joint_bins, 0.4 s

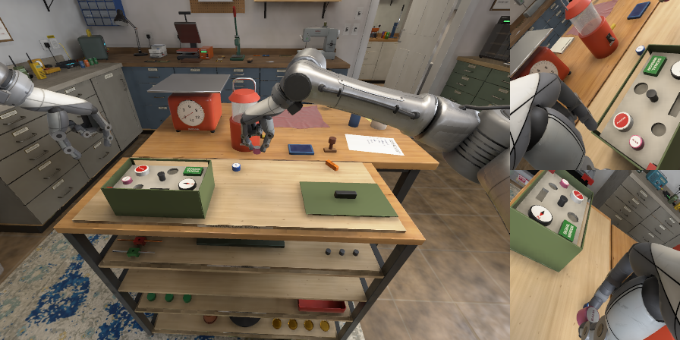R joints 87 42 -61 98 92 -64 -2, 667 23 995, 9 -3 -100, 26 97 0, 7, tips 16 35 134, 16 68 135, 7 48 67, -11 46 60. L joints 47 97 -24 119 101 -67 12, 560 407 1045, 0 0 -100, -88 48 0, 32, tips 13 -18 134, 16 -84 135, 7 -47 80, -11 -43 72. Torso joints 579. Base. Head 3 36. Camera 143 6 1299, 81 4 -59, 5 -100 0

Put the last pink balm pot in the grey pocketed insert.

142 96 119 123 113 132 162 0 128 128 128 128 128 128 128 128 128 128 128 128 127 128 128 129 127 129 128 78 128 128 128 128 128 128 128 128 128 128 128 128 130 128 128 128 128 128
